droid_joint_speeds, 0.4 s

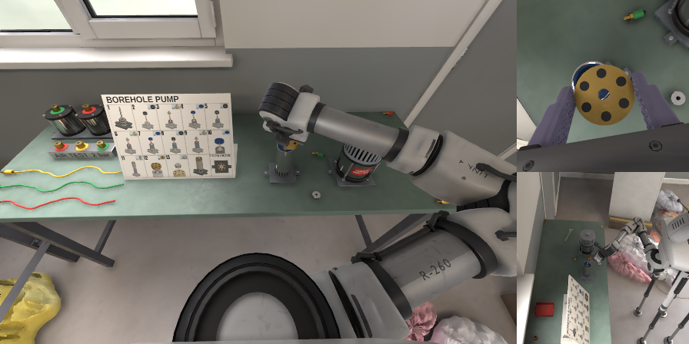R joints 77 102 -77 133 -108 88 85, 693 -106 210, 52 -27 -81, -46 -89 0, 58. Torso joints 610. Base. Camera 246 -1 596, 63 -1 -78, -2 -100 0

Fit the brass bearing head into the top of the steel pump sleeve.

[-0.06, 0.03, 0.04, 0.14, 0.03, 0.05, 0.13, 0.56, 0.000, 0.000, 0.000, 0.000]
